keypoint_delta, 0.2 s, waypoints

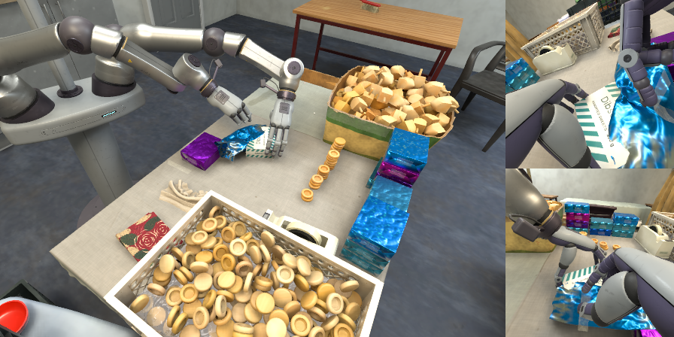R -8 568 827, 42 86 30, 67 -6 -74, 0, tips 17 35 137, 24 67 138, 6 36 99, -11 31 88. L 90 628 780, -17 99 -3, 6 4 100, 106, tips 17 19 131, 29 -124 132, 5 -121 134, -18 -118 133. Camera 657, 3 70 71, 100 -4 0

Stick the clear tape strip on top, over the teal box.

R503506498511498494517493488t500500500i500500500m500500500r500500500 L500500500500500500500501500t499494502i505511504m495505501r500500500
